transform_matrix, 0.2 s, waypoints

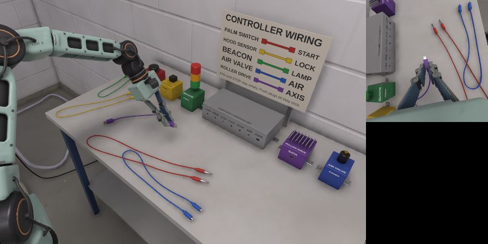R 574 174 123, 27 -41 -87, -94 -32 -14, 12. Base. Camera 143 -448 755, 48 59 -65, 78 -63 0
matrix: 0.226 -0.935 0.273 0.574 -0.854 -0.325 -0.406 0.174 0.468 -0.141 -0.872 0.123; gripper: 0.012
base: 0.000 0.000 0.000

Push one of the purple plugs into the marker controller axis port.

matrix: 0.226 -0.935 0.273 0.574 -0.855 -0.325 -0.406 0.173 0.468 -0.141 -0.872 0.123; gripper: 0.001
base: 0.011 -0.034 0.027
